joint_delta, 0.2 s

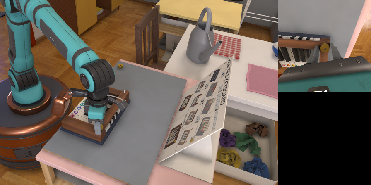R joints 19 19 83 0 78 136, 803 -258 87, 0 0 -100, 42 -91 0, 38. Camera 1153 -714 731, -32 70 -64, 88 47 8

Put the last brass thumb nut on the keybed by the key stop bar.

R500499493500508501500
